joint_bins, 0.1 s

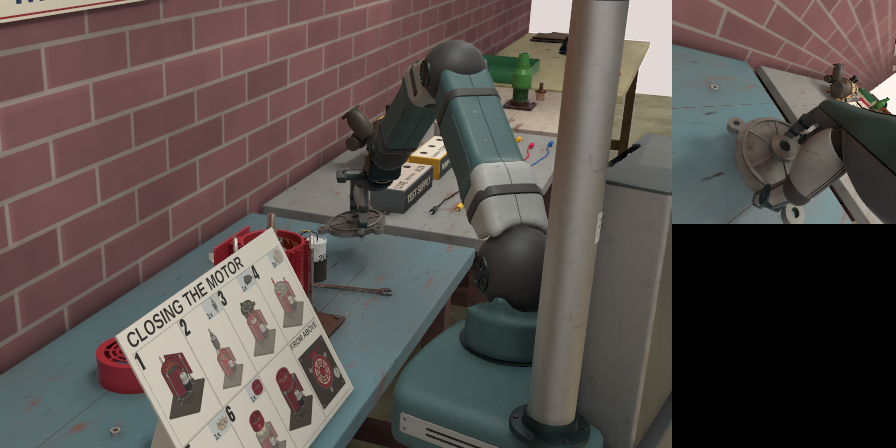R joints 42 46 84 6 7, 597 -458 91, 14 -3 -99, 67 -73 12, 51, tips 14 3 125, 14 93 125, 6 45 63. Torso joints 569. Base. Camera -331 1032 720, 52 -79 -34, -83 -56 2

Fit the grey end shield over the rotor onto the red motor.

124 116 141 128 128 95 128 128 128 128 128 128 128 128 128 128 128 128 128
